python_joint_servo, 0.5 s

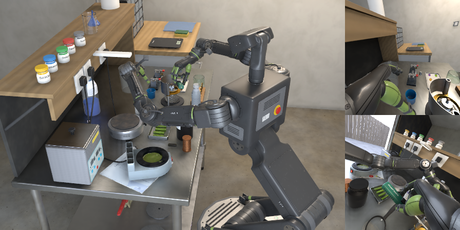R joints 86 32 -66 104 100 -58 8, 429 45 1003, -14 35 -93, 40 88 27, 7, tips 17 34 127, 21 77 127, 5 33 83, -15 67 123, -21 38 54. L joints 72 22 -40 60 83 -62 5, 671 78 968, -3 -61 -79, -89 37 -25, 96, tips 15 12 123, 23 -105 124, 6 -107 125, -10 -41 66, -21 -39 60. Torso joints 298. Base. Camera -800 1259 1873, 62 -58 -52, -69 -72 -2
right.servo_j([1.496, 0.553, -1.150, 1.809, 1.752, -1.015, 0.145])
right.gripper.move(0.007)
right.move_thumb(0.017, 0.034, 0.127)
right.move_index(0.021, 0.077, 0.127)
right.move_middle(0.005, 0.033, 0.083)
right.move_ring(-0.015, 0.067, 0.123)
right.move_little(-0.021, 0.038, 0.054)
left.servo_j([1.253, 0.387, -0.692, 1.043, 1.454, -1.087, 0.088])
left.gripper.move(0.096)
left.move_thumb(0.015, 0.012, 0.123)
left.move_index(0.023, -0.105, 0.124)
left.move_middle(0.006, -0.107, 0.125)
left.move_ring(-0.010, -0.041, 0.066)
left.move_little(-0.021, -0.039, 0.060)
torso.move(0.298)
base.move(0.000, 0.000, 0.000)

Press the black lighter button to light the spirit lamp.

right.gripper.move(0.004)
right.move_thumb(0.016, 0.037, 0.126)
right.move_index(0.021, 0.079, 0.127)
right.move_middle(0.006, 0.033, 0.083)
right.move_ring(-0.015, 0.068, 0.123)
left.move_thumb(0.015, 0.013, 0.123)
left.move_index(0.023, -0.106, 0.125)
left.move_middle(0.006, -0.106, 0.126)
left.move_ring(-0.010, -0.040, 0.065)
